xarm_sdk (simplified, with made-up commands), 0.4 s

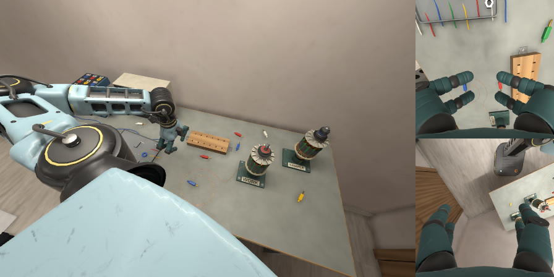R 272 -387 590, 0 0 -100, 0 100 0, 112, tips 19 -66 131, 19 66 131, -19 66 131, -19 -66 131. L 275 380 123, 0 -1 -100, 97 25 0, 31, tips 19 24 109, 19 -24 109, -19 -24 109, -19 24 109. Base. Head 42 54. Camera 105 50 644, 44 39 -81, 67 -74 0
right.set_servo_cartesian([272.2, -387.0, 590.0, 179.9, -0.1, -179.9])
right.set_gripper_position(850)
right.move_thumb(18.6, -65.8, 131.2)
right.move_index(18.6, 65.7, 131.2)
right.move_middle(-18.6, 65.7, 131.2)
right.move_ring(-18.6, -65.7, 131.2)
left.set_servo_cartesian([274.6, 379.7, 123.1, 179.9, 0.7, 104.7])
left.set_gripper_position(239)
left.move_thumb(18.5, 23.9, 109.2)
left.move_index(18.6, -23.6, 109.2)
left.move_middle(-18.6, -24.0, 109.2)
left.move_ring(-18.6, 24.0, 108.6)
base.move(0.0, 0.0, 0.0)
head.move(42.1, 54.0)

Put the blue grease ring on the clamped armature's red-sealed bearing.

right.set_servo_cartesian([271.7, -387.1, 589.8, 179.9, -0.1, -179.9])
left.set_servo_cartesian([204.1, 476.1, 66.9, 179.9, 0.0, 114.7])
left.set_gripper_position(237)
left.move_thumb(18.5, 24.3, 108.4)
left.move_index(18.6, -23.7, 109.1)
left.move_middle(-18.6, -24.4, 108.7)
left.move_ring(-18.6, 24.6, 108.8)
base.move(-0.1, -0.1, 0.0)
head.move(42.0, 54.0)
